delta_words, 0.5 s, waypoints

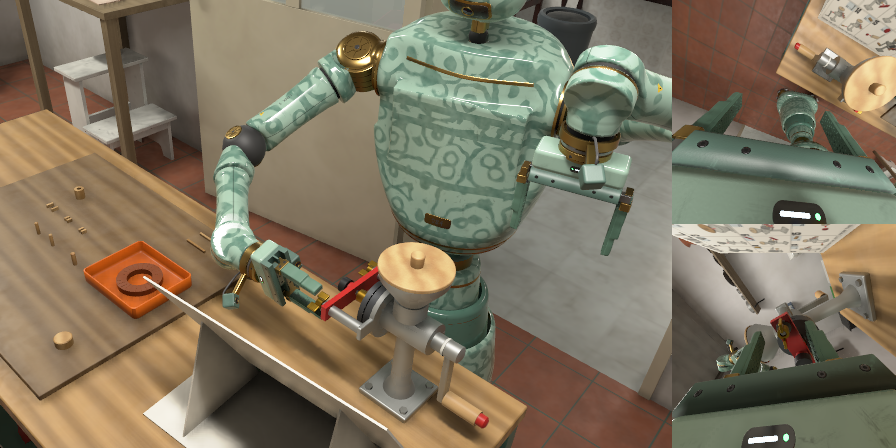R 0 719 812, 75 0 -66, 19 96 22, 58. L 325 500 718, 0 100 0, -89 0 45, 110. Base. Camera 879, 3 57 82, 100 -4 0

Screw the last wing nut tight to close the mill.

R left 1 up 24 away 11 tipnear 1 tipleft 1 L right 0 B500500500
